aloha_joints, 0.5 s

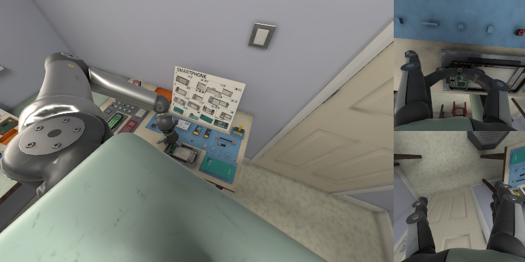R joints -2 132 14 120 -74 41 42, 396 -398 1214, 0 0 -100, 0 100 0, 126, tips 0 -75 145, 23 74 147, 0 74 147, -23 74 147. L joints 78 71 -120 123 -56 -24 -124, 320 341 802, 0 -1 -100, 18 -98 0, 6, tips 0 13 129, 23 -85 142, 0 -10 131, -23 -90 139. Torso joints 791. Base. Head 33 58. Camera 111 38 1503, 44 29 -85, 55 -84 0
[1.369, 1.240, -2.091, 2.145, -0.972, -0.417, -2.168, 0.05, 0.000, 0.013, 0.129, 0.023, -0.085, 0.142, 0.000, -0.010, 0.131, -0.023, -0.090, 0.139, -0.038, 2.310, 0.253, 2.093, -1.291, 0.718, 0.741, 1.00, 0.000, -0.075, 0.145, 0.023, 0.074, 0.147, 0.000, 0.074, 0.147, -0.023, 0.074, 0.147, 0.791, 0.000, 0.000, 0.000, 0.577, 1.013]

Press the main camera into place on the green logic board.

[1.365, 1.238, -2.091, 2.141, -0.965, -0.419, -2.170, 0.00, 0.000, 0.011, 0.128, 0.023, -0.089, 0.140, 0.000, -0.008, 0.129, -0.023, -0.091, 0.139, -0.038, 2.310, 0.253, 2.093, -1.291, 0.718, 0.741, 1.00, 0.000, -0.075, 0.145, 0.023, 0.074, 0.147, 0.000, 0.074, 0.147, -0.023, 0.074, 0.147, 0.791, 0.000, 0.000, 0.000, 0.577, 1.013]
